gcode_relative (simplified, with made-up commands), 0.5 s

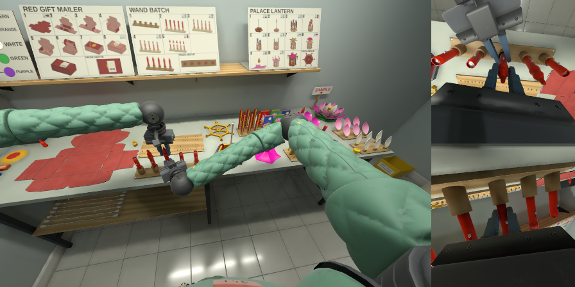R 642 150 73, 86 40 -31, -42 91 0, 18. L 646 152 134, 0 -1 -100, 12 99 -1, 22. Base. Camera 145 -10 614, 74 -11 -67, -15 -99 0

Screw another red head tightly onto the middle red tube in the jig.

T1 G91 G1 X0.1 Y0.0 Z-0.3 A0.0 B0.0 C0.0 S0.0
T2 G91 G1 X0.1 Y-0.4 Z0.2 A0.2 B-0.3 C-59.3 S17.6
